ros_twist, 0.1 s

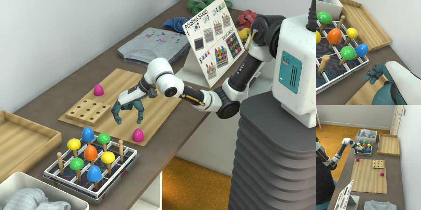R 459 -338 107, 3 0 -100, 88 -48 2, 53, tips 15 13 124, 24 80 125, 7 81 125, -10 40 66, -21 39 59. Base. Camera 921 855 1025, -36 -75 -56, -90 43 0

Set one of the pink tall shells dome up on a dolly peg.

twist: {linear: {x: -0.084, y: -0.014, z: -0.097}, angular: {x: -0.05, y: 0.05, z: 0.24}}
gripper: {position: 0.053}
thumb: {thumb_x: 0.000, thumb_y: 0.000, thumb_z: 0.000}
index: {index_x: 0.000, index_y: 0.000, index_z: 0.000}
middle: {middle_x: 0.000, middle_y: 0.000, middle_z: 0.000}
ring: {ring_x: 0.000, ring_y: 0.000, ring_z: 0.000}
little: {little_x: 0.000, little_y: 0.000, little_z: 0.000}
cmd_vel: {linear: {x: 0.000, y: 0.000}, angular: {z: 0.00}}
